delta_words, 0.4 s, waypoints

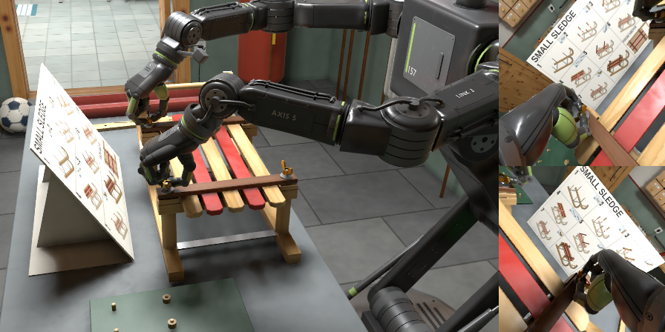R -207 545 1139, 0 100 1, -81 1 -59, 4, tips 18 33 107, 19 58 108, 7 45 63, -10 42 56, -22 42 51. L -132 545 870, 0 100 0, 100 0 -8, 4, tips 19 -32 107, 20 -57 108, 7 -45 62, -10 -43 56, -22 -42 51. Base. Camera 703, 2 49 87, 100 -4 0

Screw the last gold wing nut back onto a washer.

R right 1 down 2 close 4t500506497i501493496m500500500r500499501l500500500 L left 1 down 1 close 4t501494498i501508496m500500500r500501500l501501501 B500500500
